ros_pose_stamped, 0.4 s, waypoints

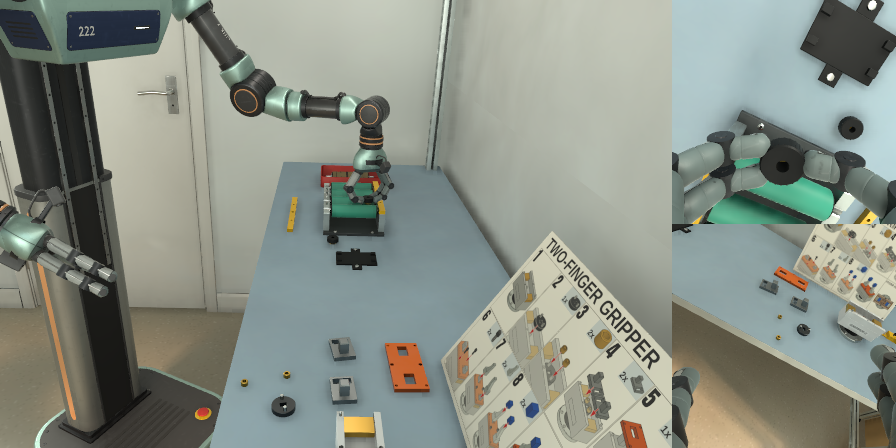R 387 -327 1003, 71 43 -56, 68 -60 41, 126, tips 0 -75 146, 12 74 147, -12 74 147. L 520 383 908, 0 0 -100, -63 -78 0, 21, tips 0 20 129, 12 -17 130, -12 -18 130. Base. Camera 989 -798 1406, -39 83 -41, 90 44 3
right_pose: {position: {x: 0.3872, y: -0.3275, z: 1.0026}, orientation: {x: -0.763, y: -0.445, z: -0.469, w: 0.005}}
right_gripper: {position: 0.1261}
right_thumb: {thumb_x: 0.0000, thumb_y: -0.0749, thumb_z: 0.1456}
right_index: {index_x: 0.0115, index_y: 0.0736, index_z: 0.1467}
right_middle: {middle_x: -0.0115, middle_y: 0.0736, middle_z: 0.1467}
left_pose: {position: {x: 0.5197, y: 0.3829, z: 0.9081}, orientation: {x: -0.942, y: 0.334, z: 0.001, w: 0.001}}
left_gripper: {position: 0.0206}
left_thumb: {thumb_x: 0.0000, thumb_y: 0.0201, thumb_z: 0.1293}
left_index: {index_x: 0.0115, index_y: -0.0174, index_z: 0.1303}
left_middle: {middle_x: -0.0115, middle_y: -0.0177, middle_z: 0.1304}
base: {forward: 0.0000, left: 0.0000, turn_left: 0.000}

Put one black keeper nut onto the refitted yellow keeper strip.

right_pose: {position: {x: 0.3873, y: -0.3271, z: 1.0027}, orientation: {x: -0.763, y: -0.445, z: -0.469, w: 0.005}}
left_pose: {position: {x: 0.5098, y: 0.4382, z: 0.9101}, orientation: {x: -0.997, y: -0.074, z: 0.002, w: 0.000}}
left_gripper: {position: 0.0060}
left_thumb: {thumb_x: 0.0000, thumb_y: 0.0133, thumb_z: 0.1262}
left_index: {index_x: 0.0115, index_y: -0.0113, index_z: 0.1278}
left_middle: {middle_x: -0.0115, middle_y: -0.0121, middle_z: 0.1284}
